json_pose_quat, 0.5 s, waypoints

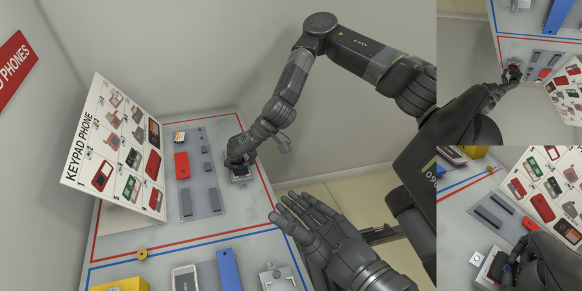R 456 -233 883, 0 0 -100, 99 16 0, 6, tips 17 31 106, 18 60 108, 7 43 69, -10 41 61, -21 40 55. L 431 32 1125, 69 -70 17, 33 52 79, 96, tips 15 25 116, 21 -117 117, 4 -119 118, -13 -119 114, -27 -113 96. Base. Camera 526 195 1470, -1 -67 -74, -100 4 -3
{"right": {"position": [0.456, -0.233, 0.883], "rotation": [0.000, -0.649, -0.761, 0.000], "gripper": 0.006, "thumb": [0.017, 0.031, 0.106], "index": [0.018, 0.060, 0.108], "middle": [0.007, 0.043, 0.069], "ring": [-0.010, 0.041, 0.061], "little": [-0.021, 0.040, 0.055]}, "left": {"position": [0.431, 0.032, 1.125], "rotation": [0.762, 0.489, 0.422, 0.052], "gripper": 0.096, "thumb": [0.015, 0.025, 0.116], "index": [0.021, -0.117, 0.117], "middle": [0.004, -0.119, 0.118], "ring": [-0.013, -0.119, 0.114], "little": [-0.027, -0.113, 0.096]}, "base": [0.000, 0.000, 0.000]}

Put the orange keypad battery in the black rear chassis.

{"right": {"position": [0.464, -0.238, 0.897], "rotation": [0.001, -0.656, -0.755, 0.000], "gripper": 0.019, "thumb": [0.017, 0.021, 0.107], "index": [0.016, 0.073, 0.107], "middle": [0.007, 0.043, 0.072], "ring": [-0.010, 0.041, 0.063], "little": [-0.021, 0.040, 0.057]}, "left": {"position": [0.431, 0.031, 1.125], "thumb": [0.014, 0.025, 0.116], "ring": [-0.013, -0.118, 0.114], "little": [-0.028, -0.115, 0.093]}}
